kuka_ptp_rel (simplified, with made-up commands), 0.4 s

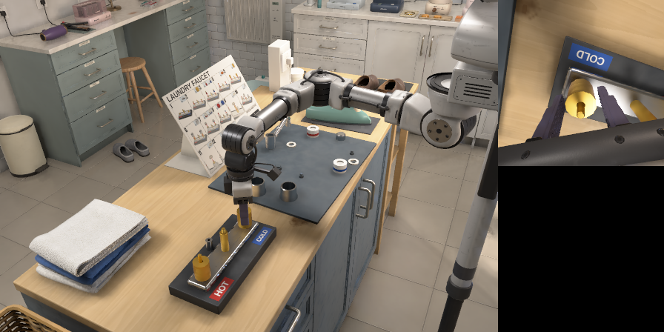R joints 10 93 -90 99 -87 90 -126, 643 332 89, 0 0 -100, -56 83 0, 48. Torso joints 673. Base. Camera 106 1108 838, 46 -70 -54, -85 -52 -5

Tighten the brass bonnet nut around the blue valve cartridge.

PTP_REL {A1 -0.01, A2 -0.12, A3 0.07, A4 0.06, A5 -0.13, A6 0.12, A7 -20.29}
